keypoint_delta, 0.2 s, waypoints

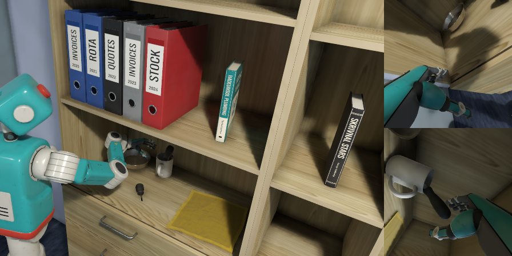R -113 688 1140, 83 49 -27, 42 -23 88, 50, tips 10 3 83, 14 62 84, 3 63 83, -9 65 80, -18 64 70. L -414 753 995, 0 100 0, -16 0 -99, 63, tips 10 8 81, 14 -69 82, 3 -70 83, -8 -70 80, -19 -69 68. Camera 849, 5 44 90, 99 -11 0

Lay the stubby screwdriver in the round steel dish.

R504491492468526487488527490t500496499i500502499m501501500r500500500l500499501 L500500500499500500499500500
